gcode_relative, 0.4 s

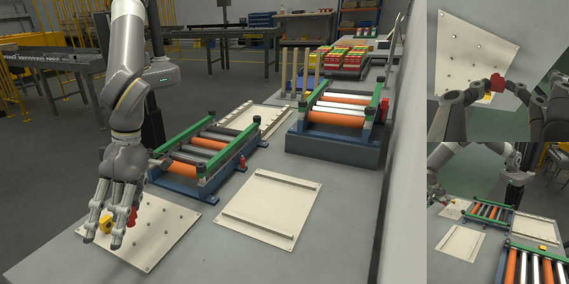R 733 -207 112, 1 -19 -98, 77 -63 13, 27, tips 0 -27 175, 30 109 170, 0 23 177, -30 108 170. Base. Camera 1298 -234 538, -81 38 -45, 46 89 -8

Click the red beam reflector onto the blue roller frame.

G91 G1 X-21.7 Y61.6 Z60.6 A0.3 B0.3 C-1.5 S12.6
M100 (index) 0.0 -5.5 3.2
M100 (ring) 0.0 -5.1 3.0
